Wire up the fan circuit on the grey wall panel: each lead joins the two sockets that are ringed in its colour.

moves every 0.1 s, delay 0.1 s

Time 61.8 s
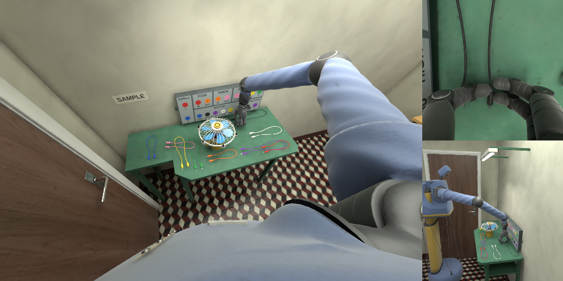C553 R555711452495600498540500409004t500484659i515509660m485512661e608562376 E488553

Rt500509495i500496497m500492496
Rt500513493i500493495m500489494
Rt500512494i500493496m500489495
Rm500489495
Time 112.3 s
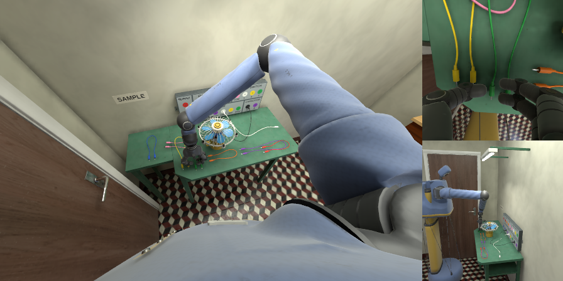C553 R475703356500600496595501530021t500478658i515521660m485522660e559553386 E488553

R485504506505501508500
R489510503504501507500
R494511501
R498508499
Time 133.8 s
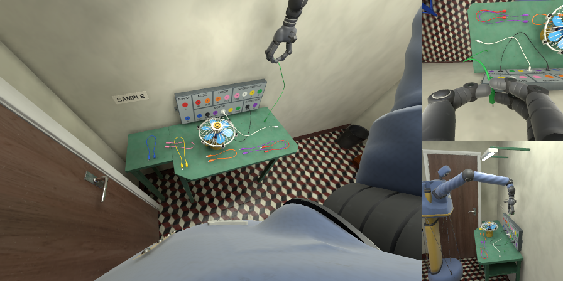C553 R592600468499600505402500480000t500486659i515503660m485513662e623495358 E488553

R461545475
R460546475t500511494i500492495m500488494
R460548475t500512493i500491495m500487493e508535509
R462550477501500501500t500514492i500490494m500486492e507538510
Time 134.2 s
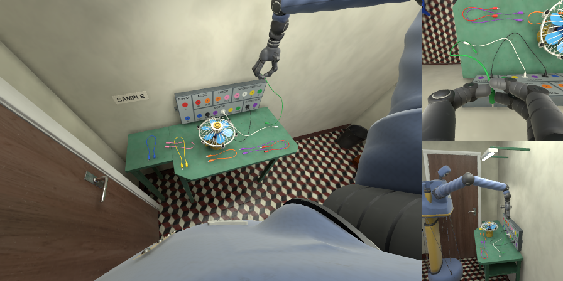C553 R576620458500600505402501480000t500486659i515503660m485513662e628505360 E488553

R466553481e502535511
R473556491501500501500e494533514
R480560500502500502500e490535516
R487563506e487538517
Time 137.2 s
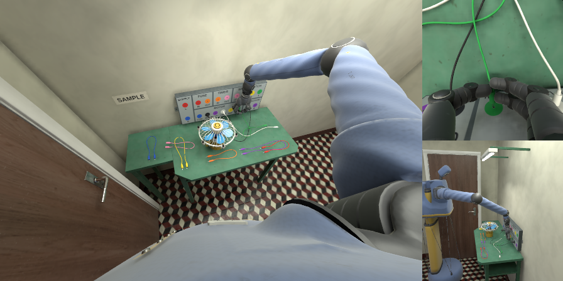C553 R558694467497599513401499483000t500486659i515504660m485514662e612552375 E488553

R499501503
R499501503
R498499503
R498498503i500492495m500488494
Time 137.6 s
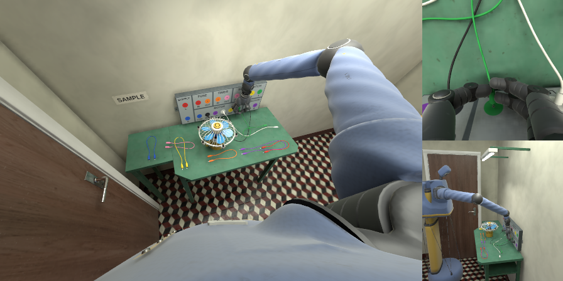C553 R558695469497599513401499483000t500486659i515504660m485514662e611553376 E488553

R498498505t500512493m500487493
R497497507t500513492i500490494m500486492
R497497509m500485492
R496497509
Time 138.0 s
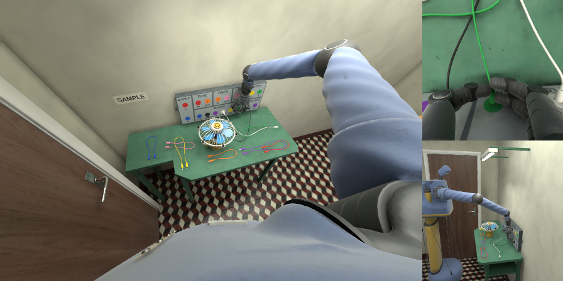C553 R558695471497599513401499483000t500486659i515503660m485514662e609554377 E488553

R496497509
R497498509
R499498503
R500498501
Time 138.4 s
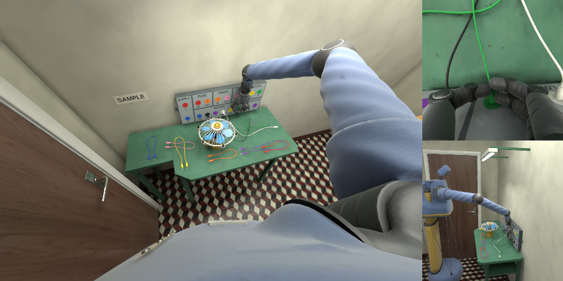C553 R557694473497599513401499483000t500486658i515503660m485514662e607555378 E488553

R500498500
hold
hold
R499498498
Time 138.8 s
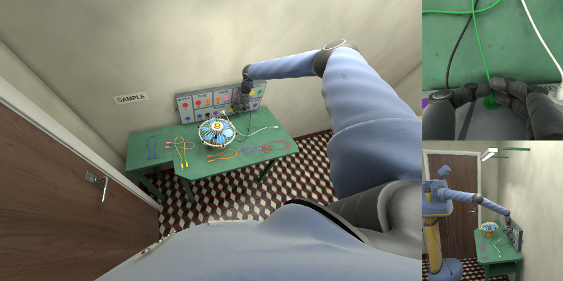C553 R557694472497599513401499483000t500486659i515503660m485514662e608554377 E488553

hold
hold
hold
hold
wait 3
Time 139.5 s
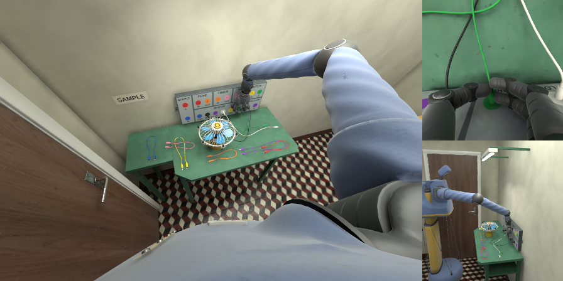C553 R557694471497599513401499483000t500486659i515503660m485513662e609554377 E488553

Ri500491494m500486492
Rt500507495i500498497m500492495
Rt500498499i500510499m500501497
Rt500492500i500515500m500507499
Rt500491501i500516501m500507499
Rt500493501i500511501m500507500
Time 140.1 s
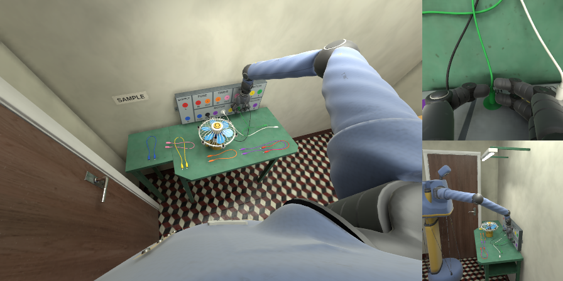C553 R557694471497599513401499483012t500482658i515514659m485517660e609554377 E488553

Rt500497500i500505500m500503500
Ri500501500
hold
Rt500501500
R499496498
R500489497
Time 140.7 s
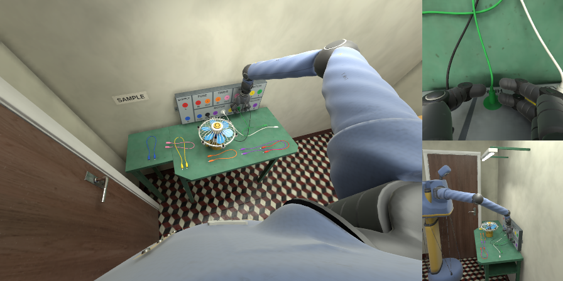C553 R557694471497599513401499483022t500477659i515521660m485521660e609554377 E488553

R503484496500502500500
R510485493500506500500
R517489490499512500500
R524494487498517501500
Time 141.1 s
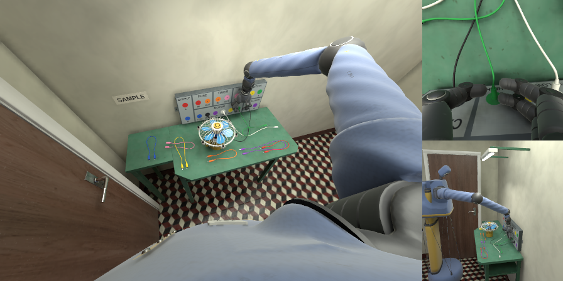C553 R561689470497599513401499489021t500478659i515521660m485521660e615551374 E488553

R529498486498522501500
R538502483498527500500e520508490
R543504480498531500500e523508487
R548507479498534501500
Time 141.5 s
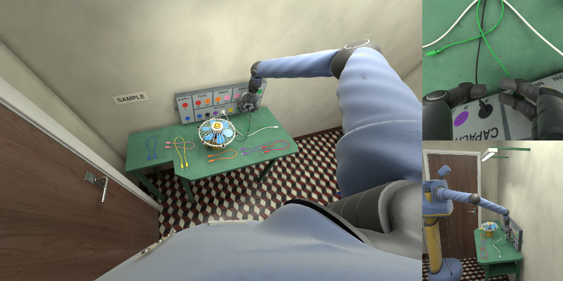C553 R574690464501599511403498525021t500478659i515521660m485521660e625553369 E488553

R551510477498537501500
R551511477498537501500
R551512478498537501500e522516485
R551514478498537501500e520514485
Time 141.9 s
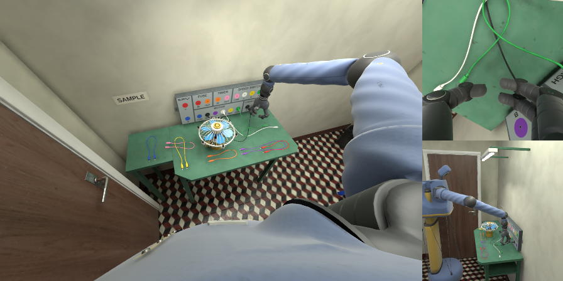C553 R596695455504600507430498571021t500478659i515521660m485521660e638559361 E488553

R549514478498536501500
R545512480499533500500
R540510483499529500500
R530508486499522500500
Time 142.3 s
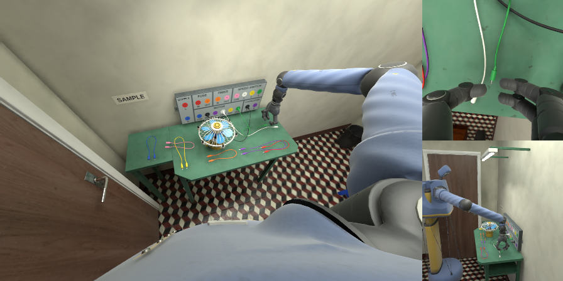C553 R615700448505600502469499595021t500478659i515521660m485521660e646562355 E488553

R520505490500516500500
R512502494500510500500
R507501496500505500500
R502500497500502500500
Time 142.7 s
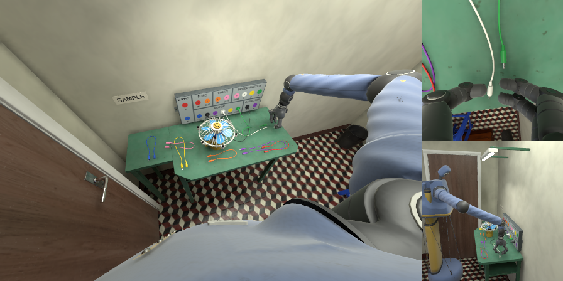C553 R625703444504600500495500600021t500478659i515521660m485521660e650565351 E488553

hold
hold
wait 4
R499497499
R498497500
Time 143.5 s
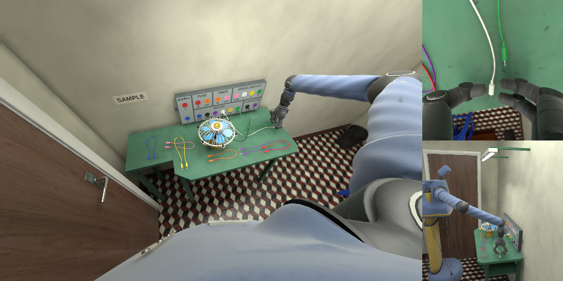C553 R626704444504600500496500600021t500478659i515521660m485521660e650566350 E488553

hold
hold
R500500498
R500505498
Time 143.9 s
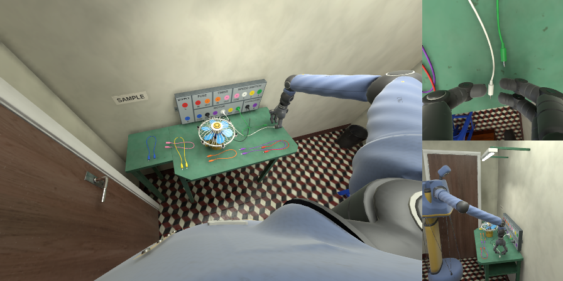C553 R626704444504600500496500600021t500478659i515521660m485521660e650566351 E488553

R499511498e492506505
R499513498
R499510499
R500507498
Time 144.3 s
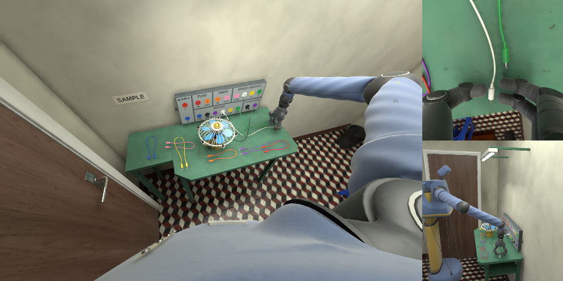C553 R625709444504600500496500600021t500478659i515521660m485521660e648568352 E488553

R500504498
R500502498
hold
hold
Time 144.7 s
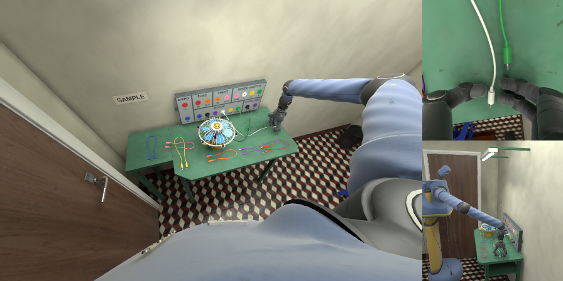C553 R626711443504600500496500600021t500478659i515521660m485521660e648569352 E488553

Rt500504500i500496500m500496500
Rt500505500i500495500m500495500
Ri500495500m500495500
R499498499t500503500i500495500m500495500
Rt500503500i500495500m500495500
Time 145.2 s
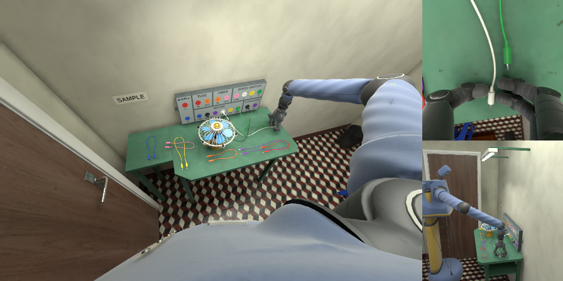C553 R626711444504600500496500600012t500482659i515517660m485517660e648569352 E488553

Rt500503500i500496500m500495500
Rt500501500i500495500m500498500
Rt500498500m500500499
Ri500495500
